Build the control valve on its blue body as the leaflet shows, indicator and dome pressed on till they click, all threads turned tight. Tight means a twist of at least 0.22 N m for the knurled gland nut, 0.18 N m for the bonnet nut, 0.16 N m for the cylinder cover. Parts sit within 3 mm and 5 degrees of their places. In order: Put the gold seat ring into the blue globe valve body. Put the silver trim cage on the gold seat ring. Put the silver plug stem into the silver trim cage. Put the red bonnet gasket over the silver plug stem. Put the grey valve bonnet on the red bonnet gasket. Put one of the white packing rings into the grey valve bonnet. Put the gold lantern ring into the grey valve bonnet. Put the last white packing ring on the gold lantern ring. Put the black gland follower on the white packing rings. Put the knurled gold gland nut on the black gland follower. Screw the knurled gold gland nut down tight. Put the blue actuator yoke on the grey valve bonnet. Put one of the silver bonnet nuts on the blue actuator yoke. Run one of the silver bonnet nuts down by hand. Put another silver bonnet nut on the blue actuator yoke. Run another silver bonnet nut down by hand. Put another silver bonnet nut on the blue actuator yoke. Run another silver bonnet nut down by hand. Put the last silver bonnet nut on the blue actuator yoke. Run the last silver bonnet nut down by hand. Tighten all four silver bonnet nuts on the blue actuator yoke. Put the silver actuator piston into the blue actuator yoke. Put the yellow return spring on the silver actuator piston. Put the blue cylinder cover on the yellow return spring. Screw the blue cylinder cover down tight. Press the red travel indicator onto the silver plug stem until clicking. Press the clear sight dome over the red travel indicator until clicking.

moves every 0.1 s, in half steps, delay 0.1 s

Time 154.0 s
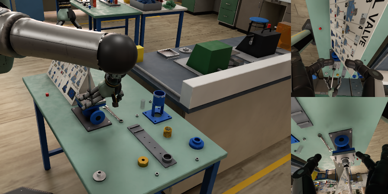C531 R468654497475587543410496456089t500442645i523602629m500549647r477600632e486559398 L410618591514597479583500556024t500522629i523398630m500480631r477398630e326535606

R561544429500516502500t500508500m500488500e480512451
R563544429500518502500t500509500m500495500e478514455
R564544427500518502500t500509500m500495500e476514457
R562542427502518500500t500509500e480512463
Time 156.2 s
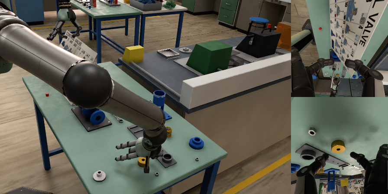C531 R511682450489585551401492493057t500462645i523601631m500536646r477602630e474568375 L410618591514597479583500556024t500522629i523398630m500480631r477398630e326535606

hold
R498498502
hold
hold
hold
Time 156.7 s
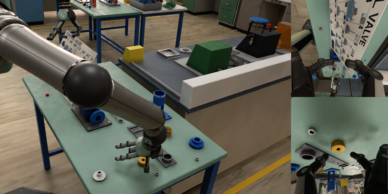C531 R511682450489585551401492493057t500462645i523601631m500536646r477603629e474568375 L410618591514597479583500556024t500522629i523398630m500480631r477398630e326535606

R498516500
R500532502e513508523
R500530500
R500518500500500498500
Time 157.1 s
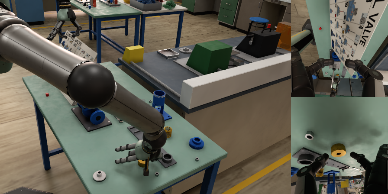C531 R511686451489585551401492493057t500462645i523601631m500536646r477603629e475569377 L410618591514597479583500556024t500522629i523398630m500480631r477398630e326535606

R498512498
R498504500
hold
hold
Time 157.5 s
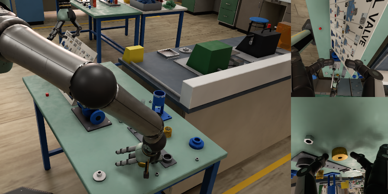C531 R511689451490586551401492493057t500462645i523601631m500536646r477603629e476571379 L410618591514597479583500556024t500522629i523398630m500480631r477398630e326535606

hold
Rt500503500i500502498m500497500
Rt500505500m500495500
hold
Rt500505500i500502498m500495500
Rt500505500m500495500
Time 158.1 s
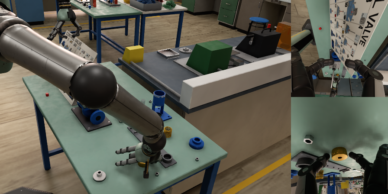C531 R511689451490586551401492493049t500465645i523600631m500532647r477603629e476571379 L410618591514597479583500556024t500522629i523398630m500480631r477398630e326535606

Rt500505500m500495500
Rt500505500m500495500
Rt500505500m500495500
Rt500505500m500501500
Rt500503499i500502498m500495499r500499501
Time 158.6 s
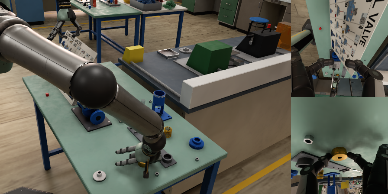C531 R511689451490586551401492493039t500470645i523600632m500528647r477603629e476571379 L410618591514597479583500556024t500522629i523398630m500480631r477398630e326535606

Rt500508497i500499500m500487496r500495504
Rt500512496i500496503m500478493r500494505
R498496500t500512496i500494505r500494505
R498492500t500513497i500495504r500494505
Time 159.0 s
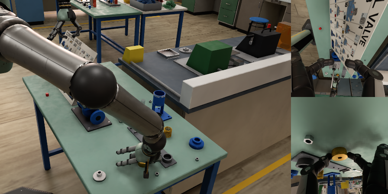C531 R511689451490586551401492493037t500472645i523598633m500527646r477601631e476571379 L410618591514597479583500556024t500522629i523398630m500480631r477398630e326535606

R498484500i500497502r500494505
R498474500i500497502m500480494r500493505
R498474500r500493505
R498480500i500497502r500494504
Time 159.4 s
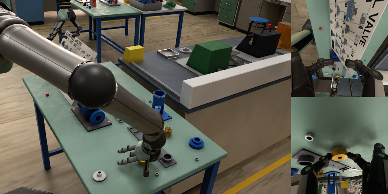C531 R511686451490586551401492493036t500472645i523590639m500526646r477593637e475569377 L410618591514597479583500556024t500522629i523398630m500480631r477398630e326535606

R500486500t500513496r500494504
hold
hold
R498498498
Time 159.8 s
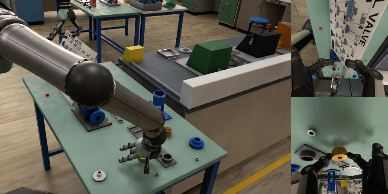C531 R511683451490586551401492493036t500472645i523588641m500526646r477586642e475568376 L410618591514597479583500556024t500522629i523398630m500480631r477398630e326535606

hold
hold
R479480519500496500500
R460460540500490500500
R454450550500488500500
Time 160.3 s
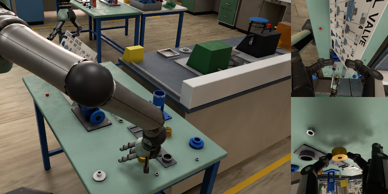C531 R509682452489586551401492492036t500473645i523588641m500526646r477585642e474568376 L410618591514597479583500556024t500522629i523398630m500480631r477398630e326535606

R451448552500488500500
R447440558500488500500
R443432561500486500500
R443428563500486500500e511476515
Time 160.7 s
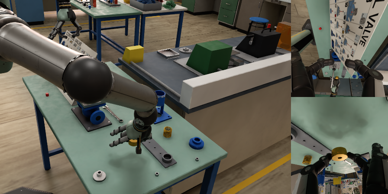C531 R500672462486586550402492484036t500473645i523588641m500526646r477585642e474565375 L410618591514597479583500556024t500522629i523398630m500480631r477398630e326535606

R443428561500486500500
R443424561500484500500
R443424561500484502500
R445424561502486502500
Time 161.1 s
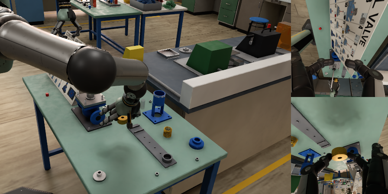C531 R486654477480586547404493472036t500473645i523588641m500526646r477585642e476560378 L410618591514597479583500556024t500522629i523398630m500480631r477398630e326535606

R445424561502486500500
R445424561500486500500e526462547
R445422563500484500500
R447426564500484500500
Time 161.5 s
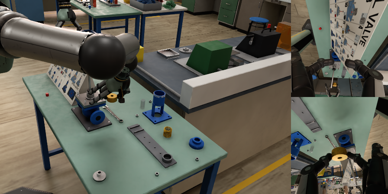C531 R474638490475586545408493462036t500473645i523587641m500526646r477585642e481554386 L410618591514597479583500556024t500522629i523398630m500480631r477398630e326535606

R445428565500486500500
R445430567500486500500
R443434569500484500500
R440442575502484500500e514460587
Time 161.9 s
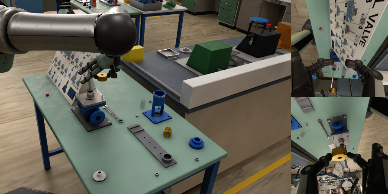C531 R463624503471586542412493453036t500473645i523588641m500526646r477585642e486546400 L410618591514597479583500556024t500522629i523398630m500480631r477398630e326535606

R440456577502486500500e510466591
R447476570500488500500e506478590
R457494558500490500500
R474504531
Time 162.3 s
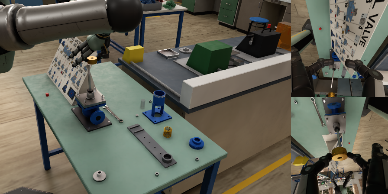C531 R449613521466586538418493443036t500473645i523587641m500526646r477585642e488539420 L410618592514597479583500556024t500522629i523398630m500480631r477398630e326535606

R492506506
hold
hold
hold
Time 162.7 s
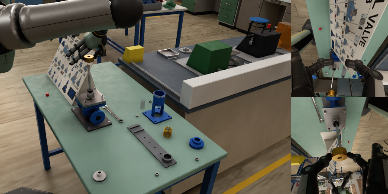C531 R446614525465586537420493441036t500473645i523588641m500526646r477585642e488539425 L410618592514597479583500556024t500522629i523398630m500480631r477398630e326535606

hold
hold
R500498498
hold
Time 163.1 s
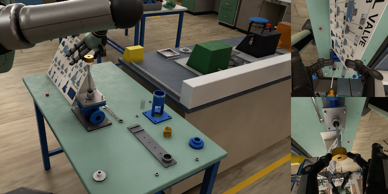C531 R446615525465586537420493441036t500473645i523587641m500526646r477585642e488539425 L410618592514597479583500556024t500522629i523398630m500480631r477398630e326535606

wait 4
R498498496
hold
R500498496
hold
hold
R498510496
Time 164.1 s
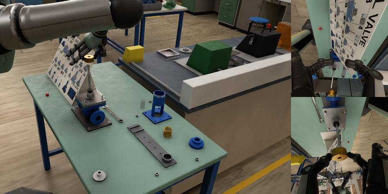C531 R446615525465586537420493441036t500473645i523587641m500526646r477585642e488539425 L410618592514597479583500556024t500522629i523398630m500480631r477398630e326535606

R496520494502500502500
R496524494
R496522494
R496516494
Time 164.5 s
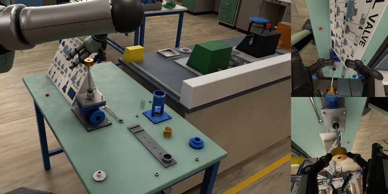C531 R445618525464586538420493441036t500473645i523587641m500526646r477585642e489542424 L410618592514597479583500556024t500522629i523398630m500480631r477398630e326535606

R496510496
hold
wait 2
R500500496
R500504496
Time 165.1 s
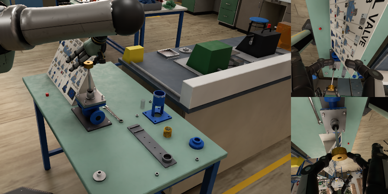C531 R445621524464585538420493441036t500473645i523587641m500526646r477585642e489543425 L410618592514597479583500556024t500522629i523398630m500480631r477398630e326535606

R500506498
R498506498
R498506498
R498506496
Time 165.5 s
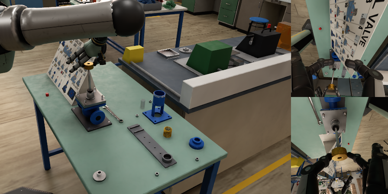C531 R445623524464585538420493441036t500473645i523587641m500526646r477585642e489544425 L410618592514597479583500556024t500522629i523398630m500480631r477398630e326535606

R500504496
hold
hold
R498498498
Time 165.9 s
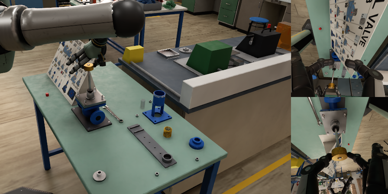C531 R445624524464585538420493441036t500473645i523587641m500526646r477585642e489545425 L410618592514597479583500556024t500522629i523398630m500480631r477398630e326535606

hold
R500514498
R504542500
R506566502e505532514
R504580500e503542518
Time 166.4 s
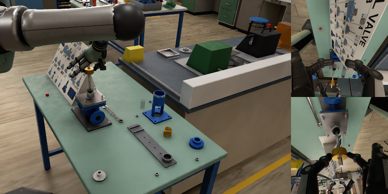C531 R445628525464586538420493441036t500473645i523587641m500526646r477585642e490548426 L410618591514597479583500556024t500522629i523398630m500480631r477398630e326535606

R500582498e503546516
R498574496e501544514
R498552496e504530508
R498528496
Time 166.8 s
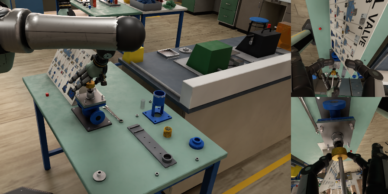C531 R446647525464585538420492441036t500473645i523587641m500526646r477585642e490557429 L410618592514597479583500556024t500522629i523398630m500480631r477398630e326535606

R500510496
R500502498
hold
hold
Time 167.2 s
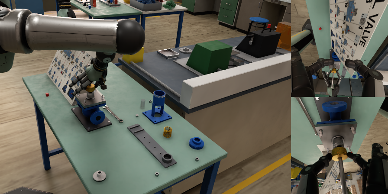C531 R446650525464585538420493441036t500473645i523587641m500526646r477585642e490559430 L410618591514597479583500556024t500522629i523398630m500480631r477398630e326535606

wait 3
R498504498
R498508498
R498508496
R500508498
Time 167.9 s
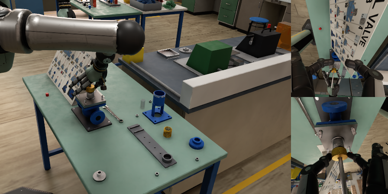C531 R446651525464585538420493441036t500473645i523587641m500526646r477585642e490560430 L410618592514597479583500556024t500522629i523398630m500480631r477398630e326535606

R500510498
R498506498
R498498498
hold
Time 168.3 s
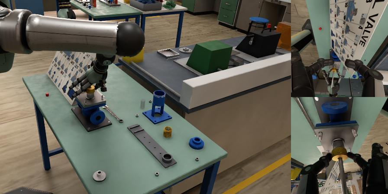C531 R446653525464585538420493441036t500473644i523587641m500526646r477585642e490561430 L410618591514597479583500556024t500522629i523398630m500480631r477398630e326535606

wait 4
Rt500508498m500486496
Rt500502500m500497500
Rt500499500m500501500
hold
Rt500499500m500501500
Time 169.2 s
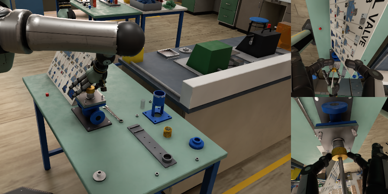C531 R446652525464585538420493441037t500472645i523587641m500527647r477585642e490561430 L410618591514597479583500556024t500522629i523398630m500480631r477398630e326535606

hold
Rt500497500m500503500
Rt500496500m500503500
hold
Rt500498500i500506496r500507496
Ri500508494r500509494
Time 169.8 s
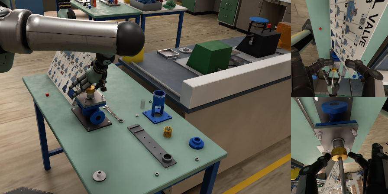C531 R446652525464585538420493441045t500468645i523587641m500531647r477585642e490561430 L410618592514597479583500556024t500522629i523398630m500480631r477398630e326535606

Rr500509494
Ri500504496r500508494
Rr500507494
Ri500512490
R500498496502500500500r500505496
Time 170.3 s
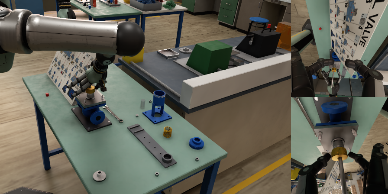C531 R446652525464585538420493441046t500468645i523592638m500531647r477595635e490561430 L410618592514597479583500556024t500522629i523398630m500480631r477398630e326535606

R500500494512502501500r500504497
R498504492520506503500i500504496
R500504492520506503500i500503497r500504496
R500502494516504503500r500504496
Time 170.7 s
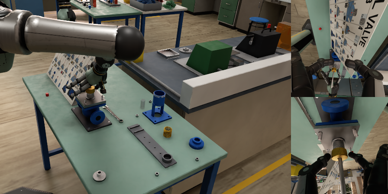C531 R446653525464582545418496442046t500468645i523601631m500531647r477598633e490563425 L410618592514597479583500556024t500522629i523398630m500480631r477398630e326535606

R500502496510502502500
R502500492506502500500
R511500475i500504496
R524500469
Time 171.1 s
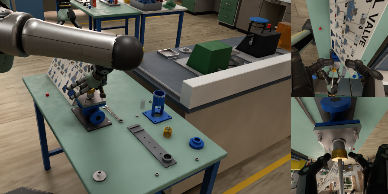C531 R446653524464577553417500444046t500468645i523600631m500531647r477598633e490566418 L410618591514597479583500556024t500522629i523398630m500480631r477398630e326535606

R533498488
R523498519
R487500555
R451500564e505508572
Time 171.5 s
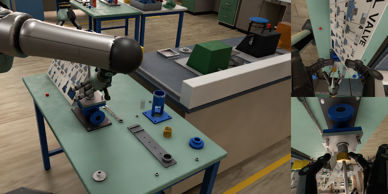C531 R452653522464577553417500444046t500468645i523600631m500532647r477598633e490566416 L410618591514597479583500556024t500522629i523398630m500480631r477398630e326535606

R432496531m500493500e502506540
R443498473m500491499e498506490
R491498428m500497500e495500436
R540498424m500499500e494490422
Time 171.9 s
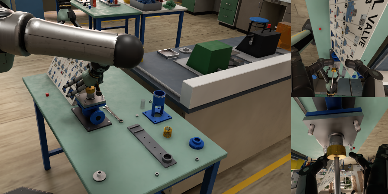C531 R440654528464577553417500444047t500467645i523600631m500532647r477598633e490568423 L410619592514597478583500556024t500522629i523398630m500480631r477398630e326535606

R562502463m500501500e498488466
R553500525t500507499
R507500568t500503500
R459500570t500501500
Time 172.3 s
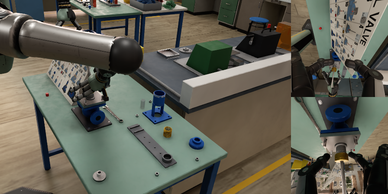C531 R450653520465577553417501444048t500465645i523600631m500531647r477598633e490566415 L410618591514597479583500556024t500522629i523398630m500480631r477398630e326535606

R434496531m500494500
R441500473m500491500
R491498428m500497500e497492436
R542496424
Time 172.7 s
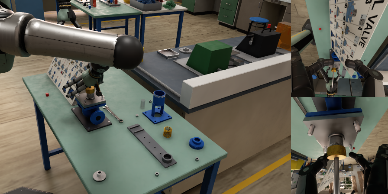C531 R440654528464577552417500444047t500467645i523600631m500532647r477598633e490568423 L410619592514597478583500556024t500522629i523398630m500480631r477398630e326535606

R562500465t500506499m500501500
R553500525t500507499
R507500568t500503500
R459500570t500501500
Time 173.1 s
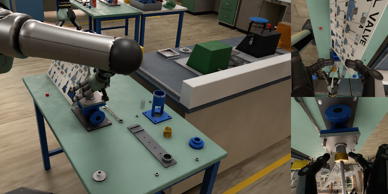C531 R451653522464577553417500444047t500466645i523600631m500531647r477598633e490566415 L410618591514597479583500556024t500522629i523398630m500480631r477398630e326535606

R434498531m500494500e502506540
R443498473m500491499
R491496428m500497500
R542498424m500499500
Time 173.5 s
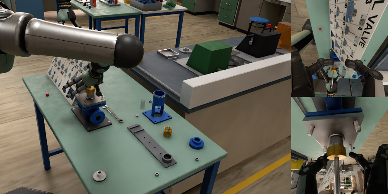C531 R440654528464577553417500444047t500467645i523600631m500532647r477598633e490568423 L410619592514597478583500556024t500522629i523398630m500480631r477398630e326535606

R562502465
R553500523t500507499
R507500568t500503500e507500568
R459500570t500501500e504506578
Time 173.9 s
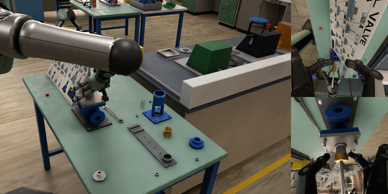C531 R451654521464577553417500444047t500466645i523600631m500531647r477598633e490567415 L410618591514597479583500556024t500522629i523398630m500480631r477398630e326535606

R434498531e500512542
R443500471m500491499e499508488
R491498428m500497500e497496436
R542496424m500499500e494490422
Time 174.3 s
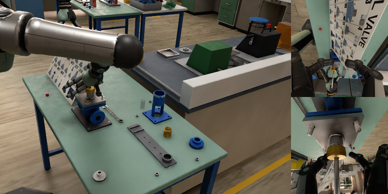C531 R441654529464577552417500444048t500467645i523600631m500533647r477598633e490568423 L410619592514597478583500556024t500522629i523398630m500480631r477398630e326535606

R562502465m500501500e496492462
R551500524t500507499e503496522
R505500568t500503500e507504566
R459500570t500501500e504512574
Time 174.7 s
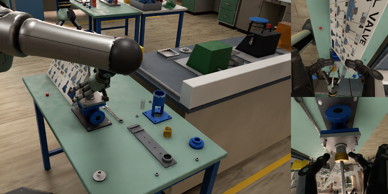C531 R451654522464577553417500444047t500466645i523600631m500531647r477598633e490566415 L410618591514597479583500556024t500522629i523398630m500480631r477398630e326534606

R437496529m500494500e500512540
R443498473m500491500e498508490
R491496428m500497500e497494436
R540498424
